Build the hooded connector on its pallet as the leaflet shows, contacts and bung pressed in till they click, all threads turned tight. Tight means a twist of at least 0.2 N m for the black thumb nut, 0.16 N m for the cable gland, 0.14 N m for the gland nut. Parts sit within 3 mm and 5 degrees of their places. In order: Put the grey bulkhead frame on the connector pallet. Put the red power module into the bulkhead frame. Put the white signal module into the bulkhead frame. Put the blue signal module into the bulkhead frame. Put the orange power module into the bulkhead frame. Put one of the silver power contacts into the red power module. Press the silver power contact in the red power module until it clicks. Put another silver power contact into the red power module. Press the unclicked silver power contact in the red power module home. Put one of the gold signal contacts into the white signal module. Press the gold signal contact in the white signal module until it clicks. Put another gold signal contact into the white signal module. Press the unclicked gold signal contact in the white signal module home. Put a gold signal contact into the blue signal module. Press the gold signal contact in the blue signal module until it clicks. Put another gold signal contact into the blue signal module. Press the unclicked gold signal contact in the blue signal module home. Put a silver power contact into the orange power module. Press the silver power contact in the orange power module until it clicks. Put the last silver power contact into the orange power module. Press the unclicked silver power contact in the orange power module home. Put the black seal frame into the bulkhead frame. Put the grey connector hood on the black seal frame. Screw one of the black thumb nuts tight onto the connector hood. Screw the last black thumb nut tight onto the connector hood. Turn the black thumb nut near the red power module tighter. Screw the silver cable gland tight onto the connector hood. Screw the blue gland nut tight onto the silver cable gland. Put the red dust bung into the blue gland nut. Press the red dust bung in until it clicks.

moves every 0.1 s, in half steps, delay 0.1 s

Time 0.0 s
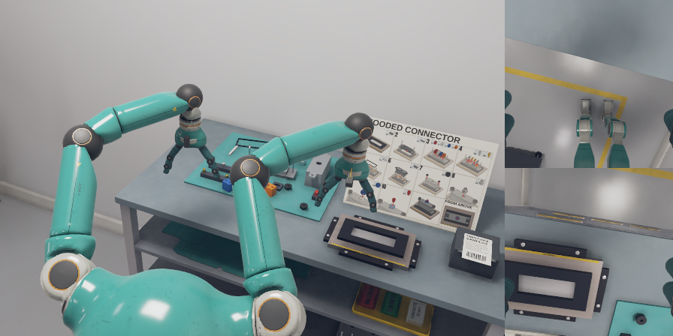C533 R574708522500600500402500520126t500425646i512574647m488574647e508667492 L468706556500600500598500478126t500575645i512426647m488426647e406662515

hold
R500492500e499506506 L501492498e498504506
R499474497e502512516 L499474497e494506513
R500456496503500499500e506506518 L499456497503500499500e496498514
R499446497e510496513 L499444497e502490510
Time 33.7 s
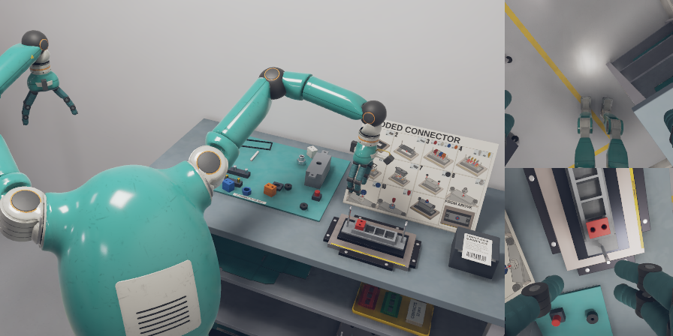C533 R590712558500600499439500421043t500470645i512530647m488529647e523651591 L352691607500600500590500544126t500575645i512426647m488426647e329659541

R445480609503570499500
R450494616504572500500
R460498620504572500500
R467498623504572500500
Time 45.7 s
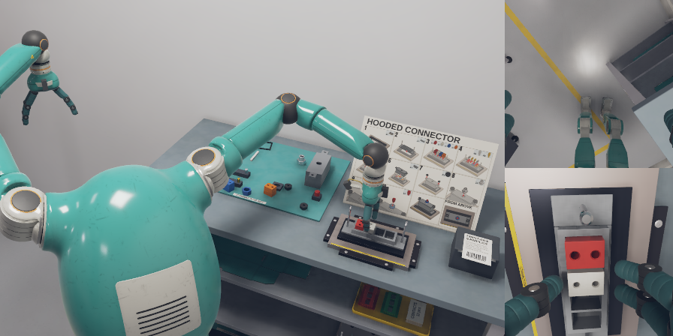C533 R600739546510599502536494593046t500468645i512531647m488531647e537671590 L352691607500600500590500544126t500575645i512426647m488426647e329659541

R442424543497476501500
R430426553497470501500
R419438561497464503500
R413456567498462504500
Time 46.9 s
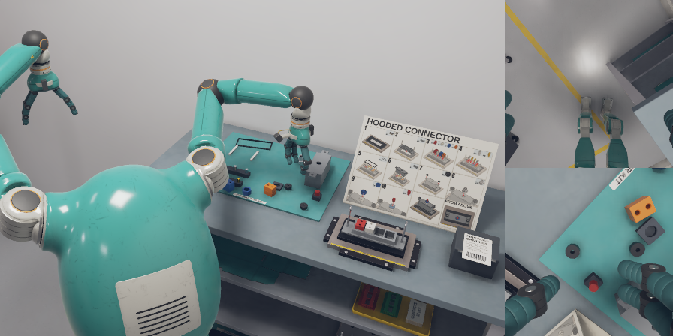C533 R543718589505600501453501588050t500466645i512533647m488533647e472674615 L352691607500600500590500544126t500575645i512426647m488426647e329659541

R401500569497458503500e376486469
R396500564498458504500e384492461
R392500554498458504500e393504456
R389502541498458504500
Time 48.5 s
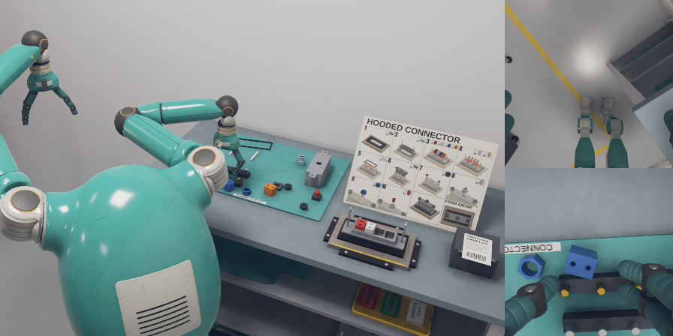C533 R490738606500600500409500541050t500466645i512533647m488533647e418686588 L352691607500600500590500544126t500575645i512426647m488426647e329659540

R502504501500506500500
R503508499500512500500
R505512498500520500500
R505516498500526500500
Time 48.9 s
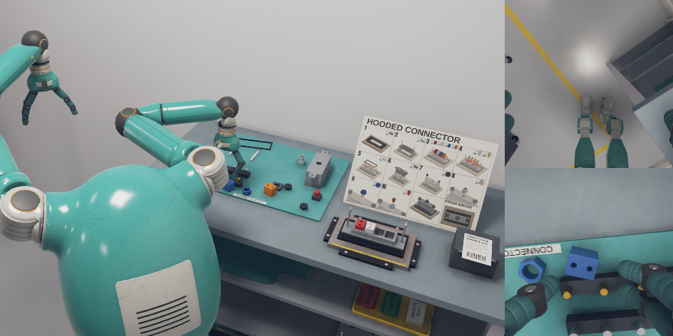C533 R491740605500600500412500548050t500466645i512533647m488533647e419688589 L352691607500600500590500544126t500575645i512426647m488426647e329659540

R505518498500530500500
R505518498500528500500e502510505
R505524498500524500500e503512503
R505528498500518500500
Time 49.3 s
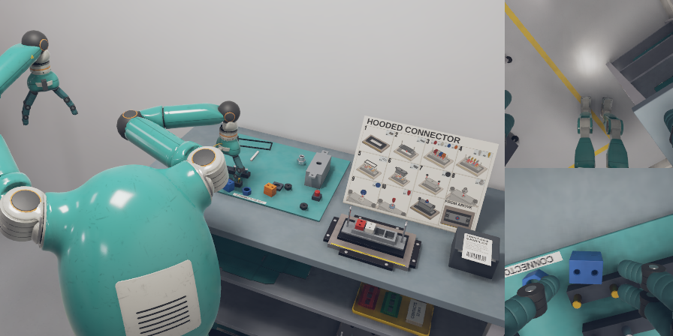C533 R492744605500600500423500563050t500466645i512533647m488533647e419690590 L352691607500600500590500544126t500575645i512426647m488426647e329659541

R503528499500510500500
R501526498
R500514500
hold
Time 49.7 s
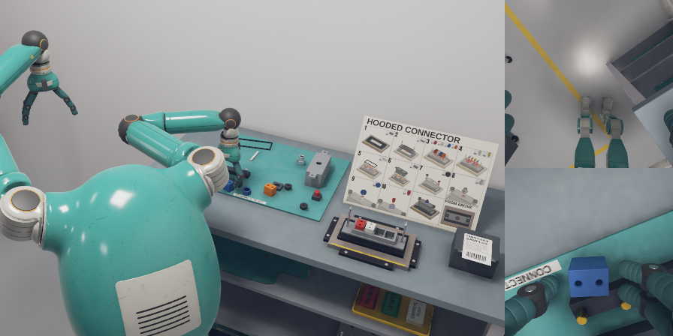C533 R493749605500600500427500568050t500466645i512533647m488533647e420695590 L352691607500600500590500544126t500575645i512426647m488426647e329659540

hold
Rt500504500i500496500m500496500
Ri500495500m500495500
Rt500504500i500495500m500495500
Rt500504500i500495500m500495500
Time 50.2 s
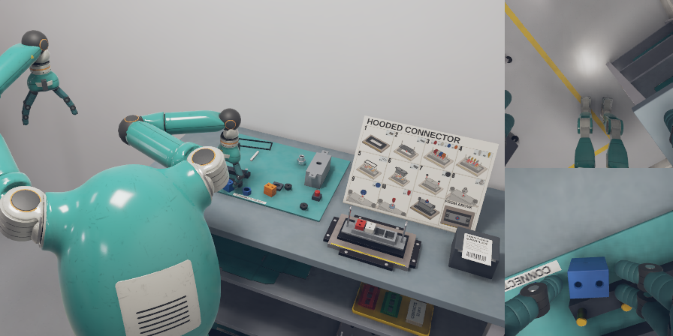C533 R493749605500600500427500568044t500469645i512529647m488530647e420695590 L352691607500600500590500544126t500575645i512426647m488426647e329659540

Rt500504500i500495500m500495500
Rt500504500i500495500m500495500
Rt500504500i500495500m500495500
Rt500504500i500495500m500495500
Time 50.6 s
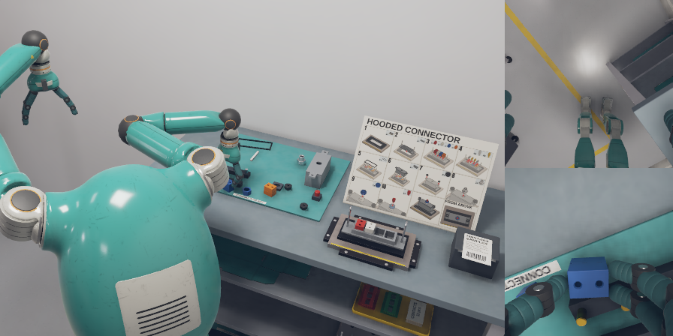C533 R493749605500600500427500568034t500474645i512524647m488524647e420694590 L352691607500600500590500544126t500575645i512426647m488426647e329659540

Rt500499500i500499500m500499500
Rt500509498i500493498m500493498
Rt500519493i500486495m500485495
Rt500527488i500480492m500480492
Rt500525489
Rt500525489i500479492m500479492
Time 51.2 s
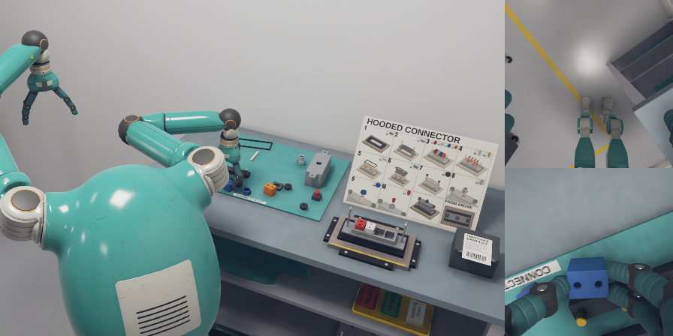C533 R493749605500600500427500568028t500477644i512522646m488522646e420695590 L352691607500600500590500544126t500575645i512426647m488426647e329659540

Rt500525490
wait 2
R500494500
R498486499
R498476499
R500470500
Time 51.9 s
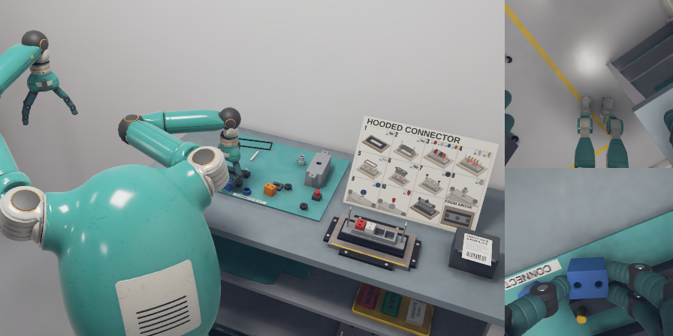C533 R492748605500600500427500568028t500477644i512522646m488522646e420694590 L352691607500600500590500544126t500575645i512426647m488426647e329659540

R502468501
R500470500
R500480500
hold
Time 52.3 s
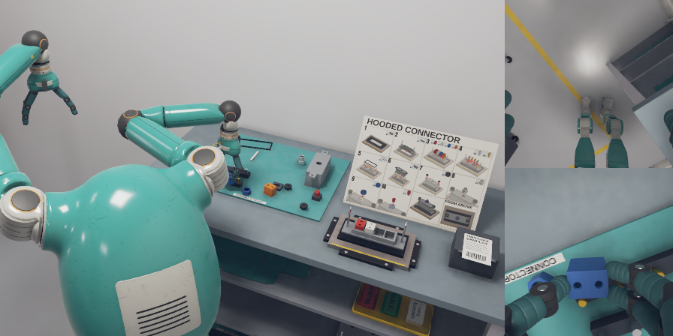C533 R492741605500600500427500568028t500477644i512522646m488522646e420689590 L352691607500600500590500544126t500575645i512426647m488426647e329659540

hold
hold
R500484500
R500464500
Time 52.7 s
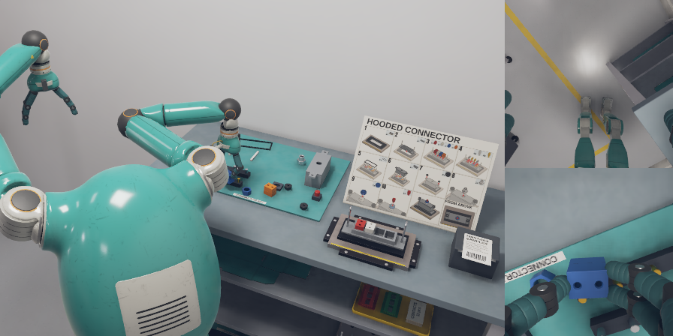C533 R492740605500600500427500568028t500477644i512522646m488522646e420689590 L352691607500600500590500544126t500575645i512426647m488426647e329659540

R503440499e503450497
R509424499500502500500
R528418501500508500500
R553424503500512500500
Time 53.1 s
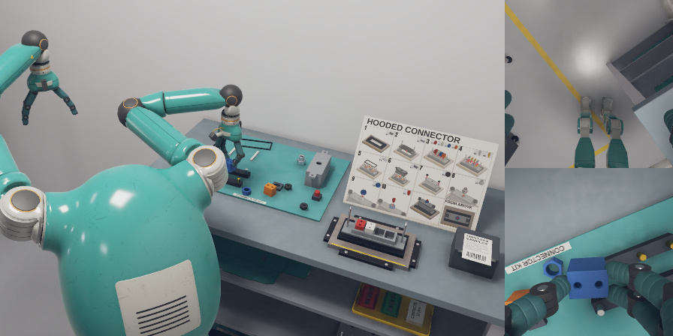C533 R495724605500600500429500570028t500477644i512522646m488522646e423676591 L352691607500600500590500544126t500575645i512426647m488426647e329659540

R578450505500518500500
R596476504500522500500
R603494494500524500500e596472556
R604500481500526500500
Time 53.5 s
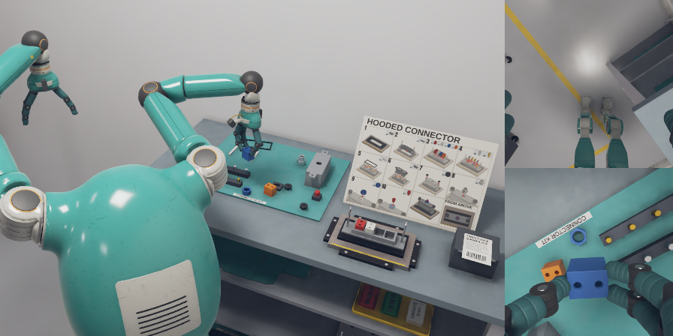C533 R511717605500600500438500579028t500477644i512522646m488522646e436670600 L352691607500600500590500544126t500575645i512426647m488426647e329659540

R597500466500528500500
R594500453501528498500
R591500445501528498500
R587500439501528498500
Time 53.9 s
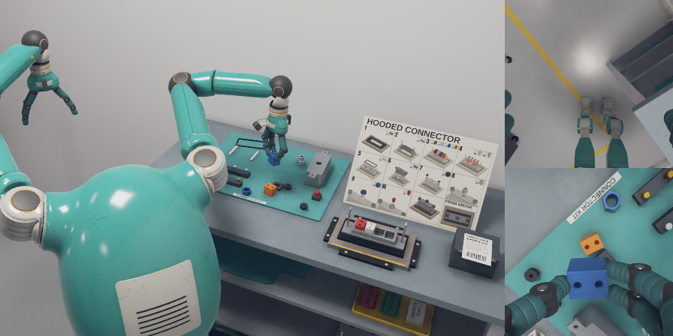C533 R532717597499600501456499590028t500477644i512522646m488522646e457665609 L352691607500600500590500544126t500575645i512426647m488426647e329659540

R585502439500528500500
R585502439500528500500
R586500437500528500500e604486497
R586500437499528497500e601488487
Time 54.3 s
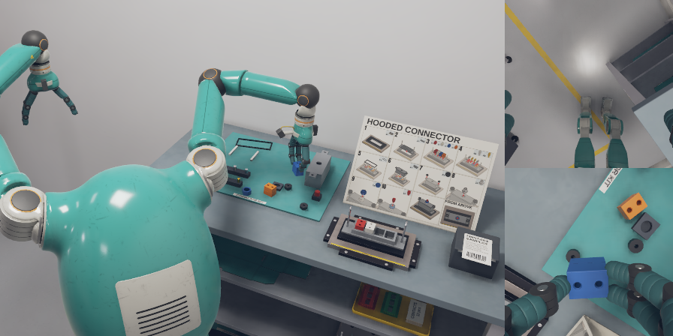C533 R551717584499600501475499597028t500477644i512522646m488522646e480663611 L352691607500600500590500544126t500575645i512426647m488426647e329659540

R586500437499528497500
R585502439500528500500
R587500439500528500500
R587502439500528500500
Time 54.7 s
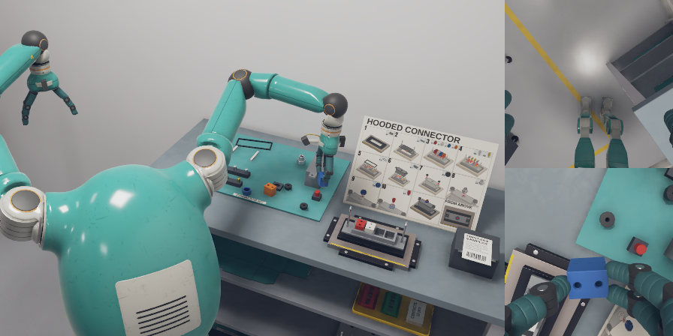C533 R572717569499600501499499600028t500477644i512522646m488522646e508661605 L352691607500600500590500544126t500575645i512426647m488426647e329659540

R585500439501528498500
R583500438501528498500
R585500439500528500500
R585504439500526500500
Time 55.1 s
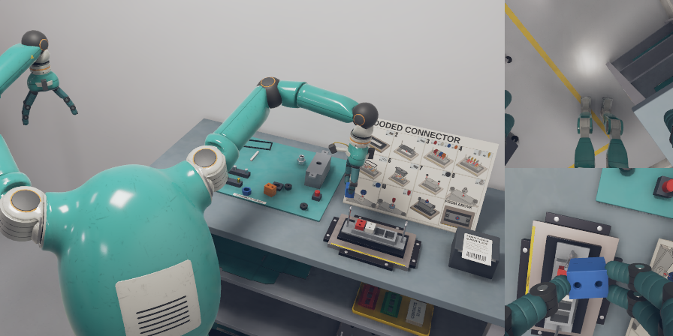C533 R588717557499600501517499598028t500477644i512522646m488522646e524662597 L352691607500600500590500544126t500575645i512426647m488426647e329659540

R585514439501526498500
R578526444501526498500
R559548458501520498500
R539566471501514498500
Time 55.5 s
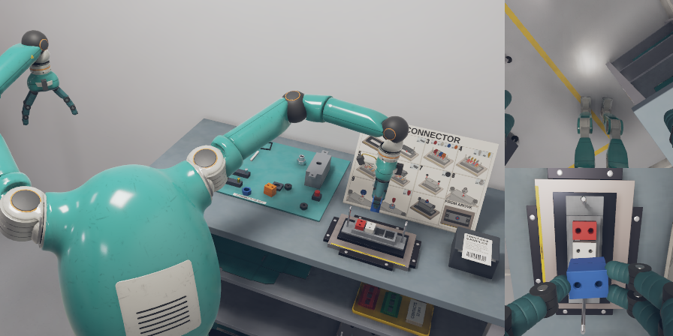C533 R605721544499600502536499593028t500477644i512522646m488522646e541666583 L352691607500600500590500544126t500575645i512426647m488426647e329659540

R521568487
R508558497498502499500
R500542500498500499500
R497528501
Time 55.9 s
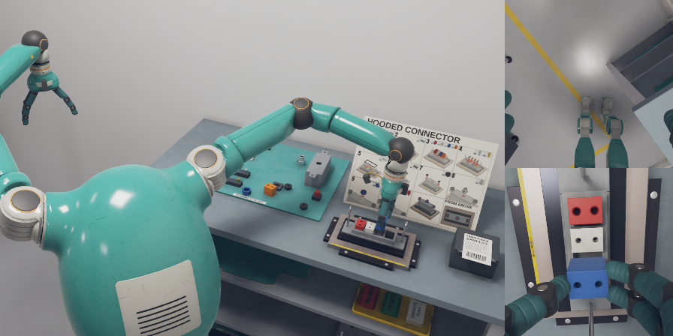C533 R609735541500600502540499592028t500477644i512522646m488522646e546669577 L352691607500600500590500544126t500575645i512426647m488426647e329659540

R499514502
R500504500
hold
hold
R500500500501500498500
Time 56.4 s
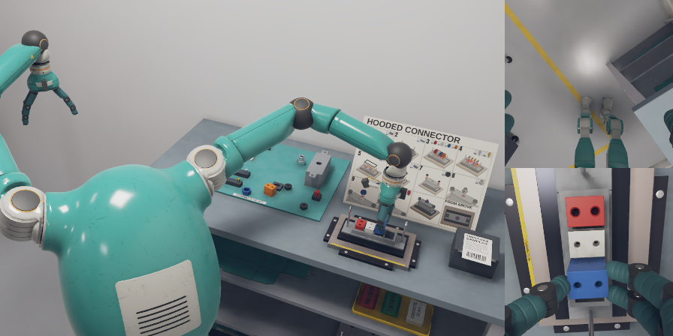C533 R609737541500600502540498592028t500477644i512522646m488522646e546669577 L352691607500600500590500544126t500575645i512426647m488426647e329659540

R500502500
R500506500503500499500
R500508500
R500510500
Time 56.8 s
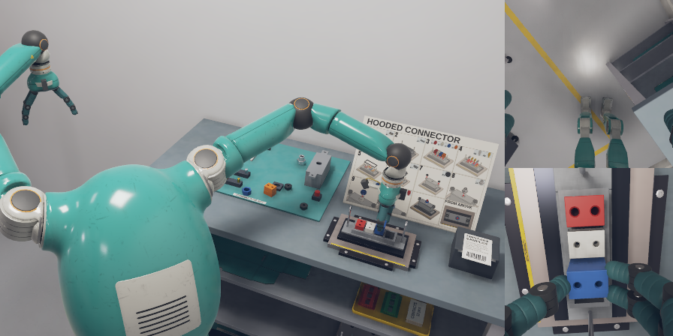C533 R609738541501600503540497592028t500477644i512522646m488522646e546669577 L352691607500600500590500544126t500575645i512426647m488426647e329659540

R500510500
R500512500
R500512500
R500512500
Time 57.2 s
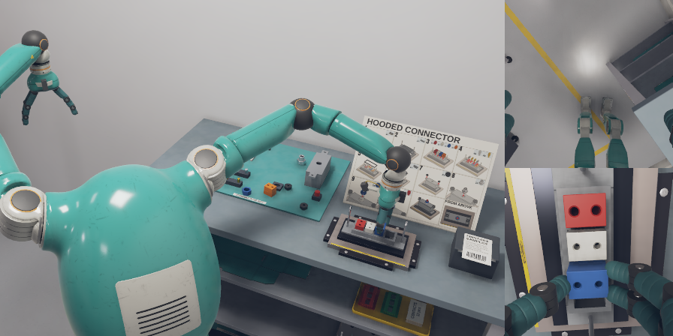C533 R609740541501600503540497592028t500477644i512522646m488522646e546669577 L352691607500600500590500544126t500575645i512426647m488426647e329659541

R500510500
R500510500
R500510500
R500508500
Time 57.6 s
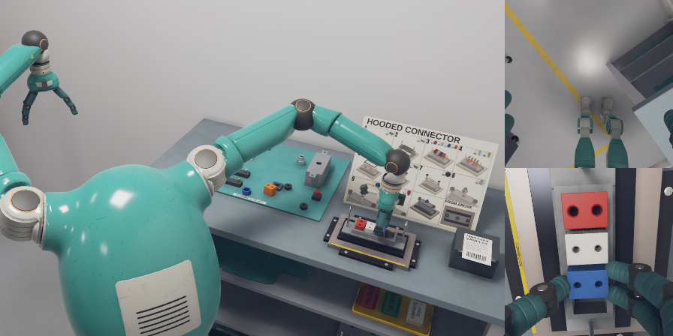C533 R609743541501600503540497592028t500477644i512522646m488522646e546670577 L352691607500600500590500544126t500575645i512426647m488426647e329659541

R500506500
R500504500
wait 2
Rt500513496i500489497m500489497
R500502500t500499500i500499500m500499500
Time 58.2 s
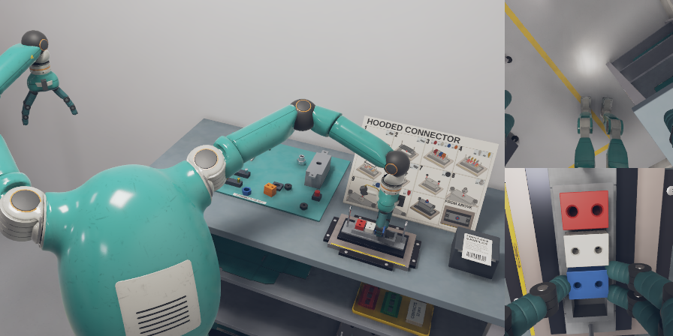C533 R609743541501600503540497592029t500476645i512522646m488522646e546670577 L352691607500600500590500544126t500575645i512426647m488426647e329659540

Rt500499500i500501500m500501500
R500502500t500498500i500503500m500503500
Rt500497500i500504500m500504500
Rt500495500i500506500m500506500
Rt500495501m500505500
Rt500498501
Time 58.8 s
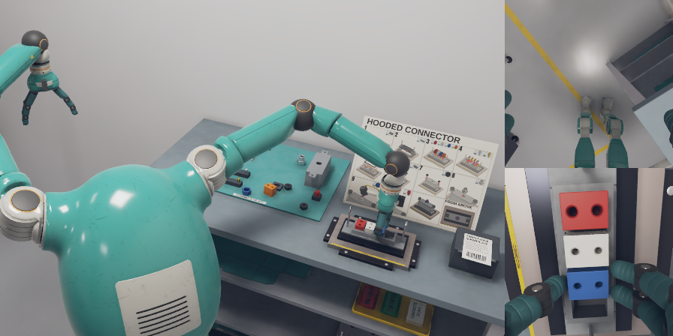C533 R609744541501600503540497592040t500471645i512528647m488527647e546670577 L352691607500600500590500544126t500575645i512426647m488426647e329659541

R499496502500498500500
R494484504500496500500
R485466511498492499500t500496500i500504500m500504500
R472446520498484499500
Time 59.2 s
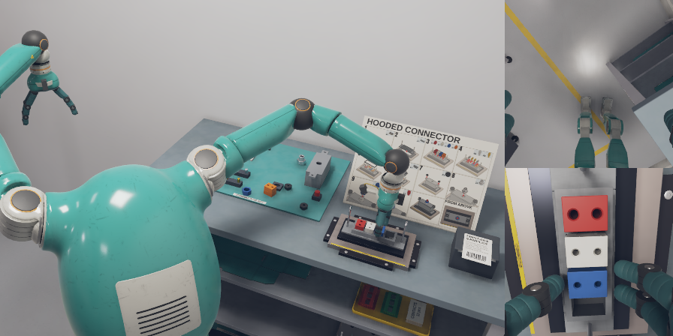C533 R608740542501600503537497593044t500469646i512530647m488530647e545669579 L352691607500600500590500544126t500575645i512426647m488426647e329659541

R456432531500476500500i500503500m500503500
R437432545500466500500
R423438554500456500500
R412454562500450500500
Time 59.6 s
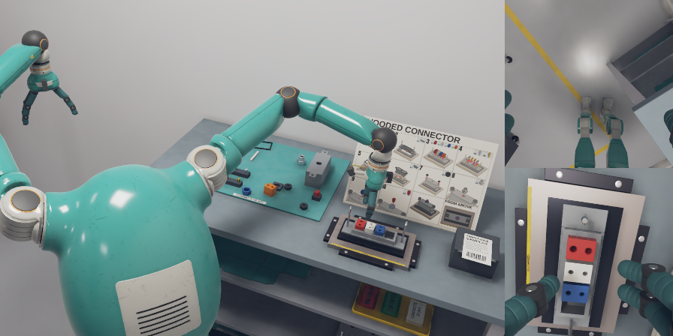C533 R595726551501600502513497599050t500466646i512533647m488533647e532663590 L352691607500600500590500544126t500575645i512426647m488426647e329659540

R406472566498448499500
R403488569497446501500
R400496570499446502500
R400500570499446502500
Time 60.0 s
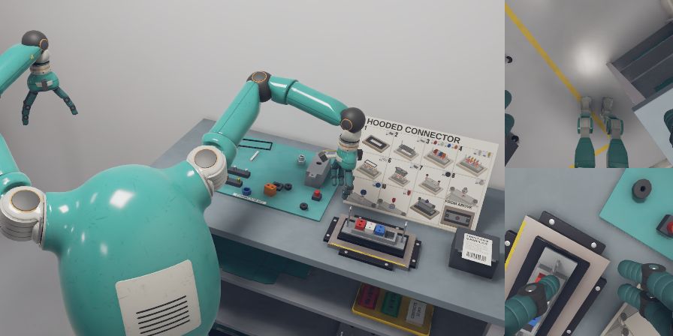C533 R577723564501600502479499598050t500466646i512533647m488533647e516659600 L352691607500600500590500544126t500575645i512426647m488426647e329659541

R403500569499446502500
R403500569499446502500e382480517
R403502569499446502500
R401508569500446500500
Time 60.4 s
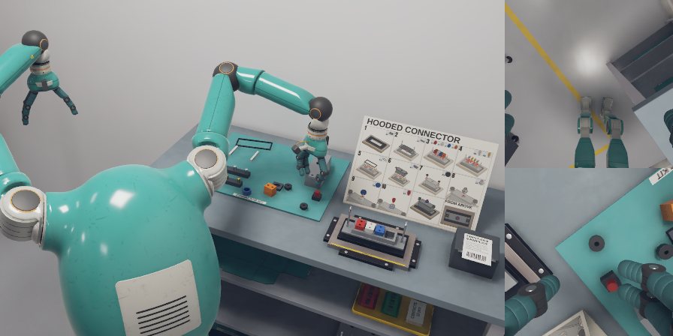C533 R556723580501600501442499581050t500466646i512533647m488533647e491656607 L352691607500600500590500544126t500575645i512426647m488426647e329659541

R404518566500446500500
R416532560499452502500
R428542552499460502500
R446546540500470500500
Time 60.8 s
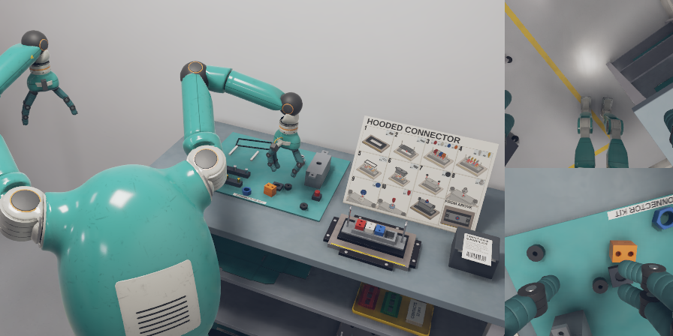C533 R537728593500600500416500554050t500466646i512533647m488533647e467656607 L352691607500600500590500544126t500575645i512426647m488426647e329659540

R462544527500478500500
R477536518500486500500
R485526511499492502500
hold
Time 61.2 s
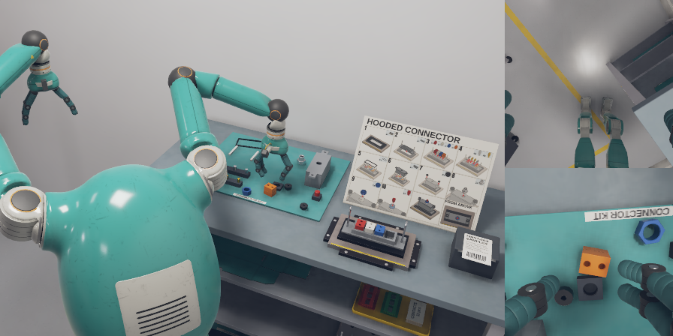C533 R529737599500600500409500541050t500466646i512533647m488533647e458660607 L352691607500600500590500544126t500575645i512426647m488426647e329659540

R499504502
hold
R500500500
hold
R500502500500506500500
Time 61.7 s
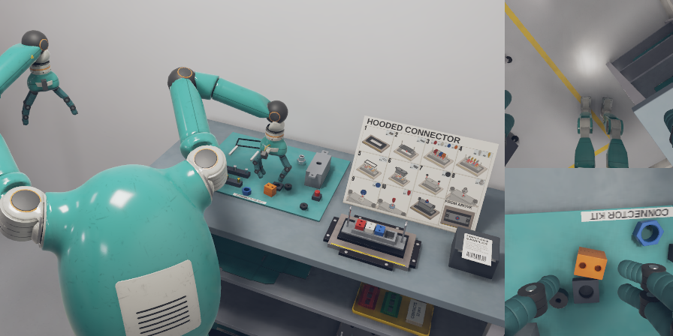C533 R528738599500600500409500541050t500466646i512533647m488533647e457661607 L352691607500600500590500544126t500575645i512426647m488426647e329659540

R500508500500510500500
R499514502500516500500
R499518502500522500500
R498518504500524500500
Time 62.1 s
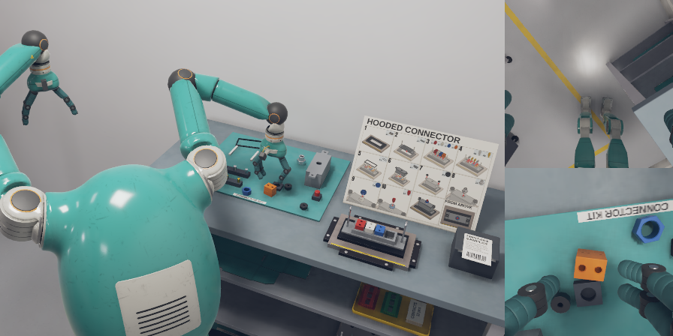C533 R528740599500600500413500549050t500466646i512533647m488533647e457662608 L352691607500600500590500544126t500575645i512426647m488426647e329659540

R501520503500522500500
R501526503500518500500
R499530502500512500500e504512506
R499528502501506498500
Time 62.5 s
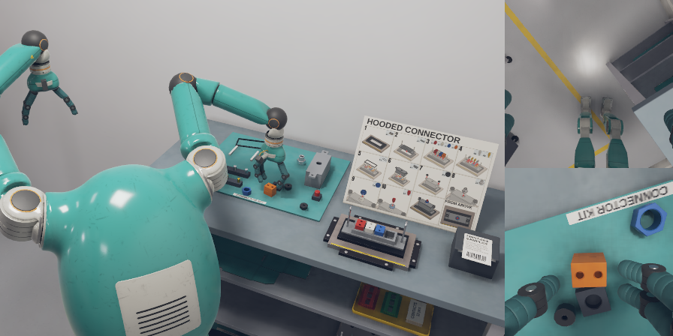C533 R528746600500600500421500562050t500466646i512533647m488533647e458667610 L352691607500600500590500544126t500575645i512426647m488426647e329659540

R500522500
R500512500
hold
hold
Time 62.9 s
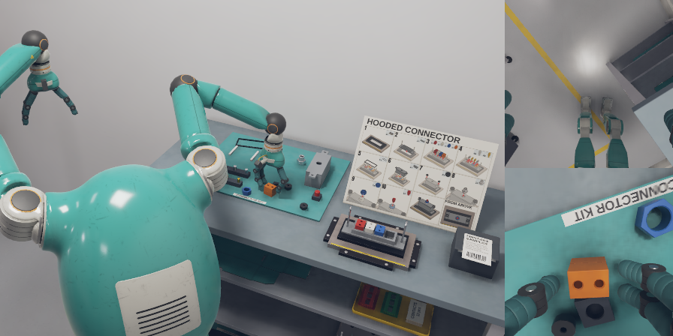C533 R528749600500600500422501563050t500466646i512533647m488533647e458668610 L352691607500600500590500544126t500575645i512426647m488426647e329659540

Rt500504500i500496500m500496500
Rt500505500i500495500m500495500
Rt500505500i500495500m500495500
Rt500505500i500495500m500495500
Rt500505500i500495500m500495500
Rt500505500i500495500m500495500
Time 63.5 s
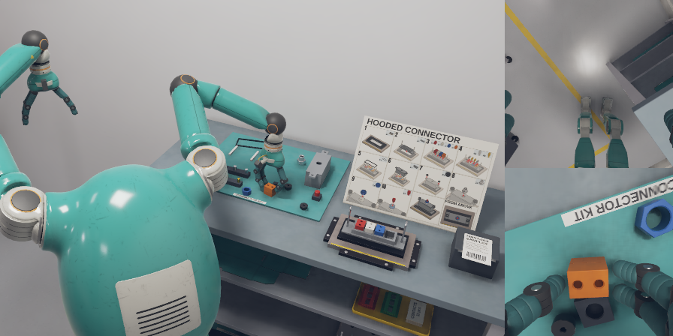C533 R528749600500600500422500563038t500472646i512527647m488527647e458668610 L352691607500600500590500544126t500575645i512426647m488426647e329659541

Rt500505500i500495500m500495500
Rt500502500i500495500m500495500
Rt500505498i500497499m500497499
Rt500515495i500490497m500489497
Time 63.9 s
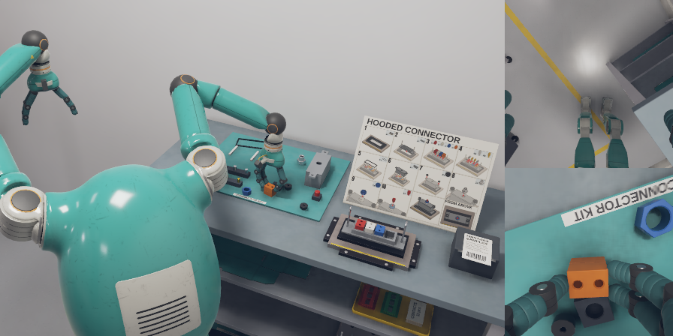C533 R528749600500600500422500563031t500475646i512523647m488523647e458668610 L352691607500600500590500544126t500575645i512426647m488426647e329659541

Rt500525490i500483494m500482494
Rt500527488i500480492m500480492
Ri500479492m500478492
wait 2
R500494500
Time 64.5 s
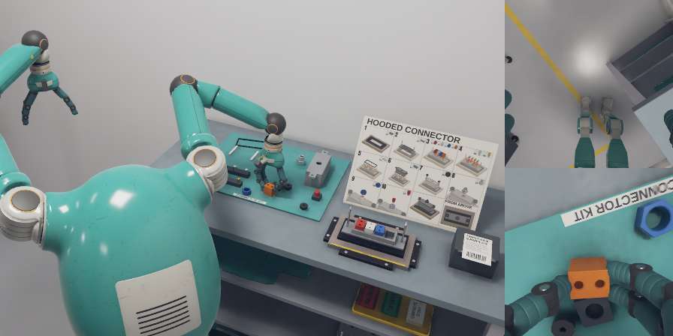C533 R528749600500600500422500563028t500478645i512523646m488523647e458668610 L352691607500600500590500544126t500575645i512426647m488426647e329659541

R501486498
R500476500
R500470500
R500466500
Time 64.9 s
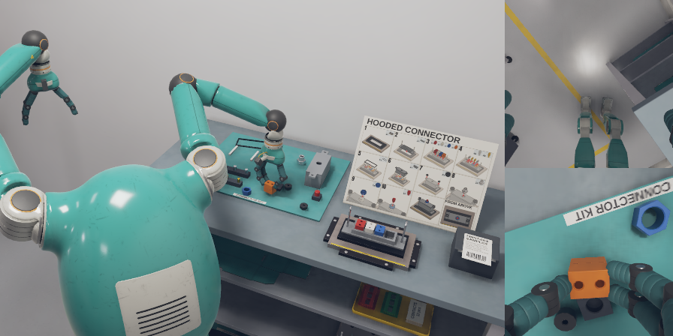C533 R528745600500600500422500563028t500478645i512523646m488523647e457667610 L352691607500600500590500544126t500575645i512426647m488426647e329659541

R500470500
R500482500
hold
hold
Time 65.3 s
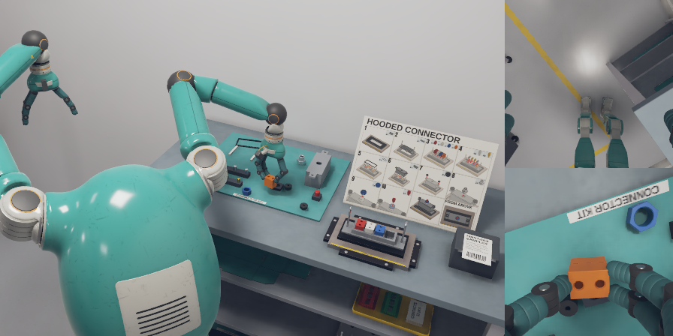C533 R528740600501600500422500563028t500478645i512523646m488523647e456664608 L352691607500600500590500544126t500575645i512426647m488426647e329659541

hold
R500482500
R501460498
R502436496499502502500
R508420492499504502500e503456482
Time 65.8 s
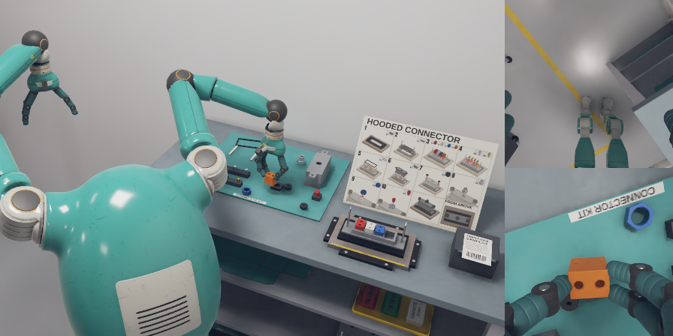C533 R528735599500600500422500563028t500478645i512523646m488523647e456661607 L352691607500600500590500544126t500575645i512426647m488426647e329659541

R530416480500512500500
R553426464500522500500
R573456451500532500500
R585482443500536500500
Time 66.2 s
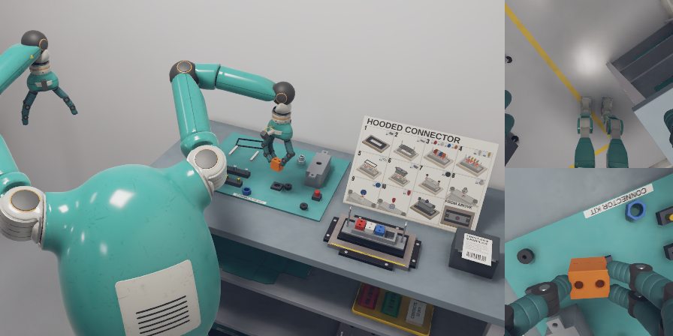C533 R536718594500600500430500572028t500478645i512523646m488523647e466653605 L352691607500600500590500544126t500575645i512426647m488426647e329659540

R588496438500536500500
R588500438500538500500
R590500438500538500500e609500495
R589502440501538498500e604500486
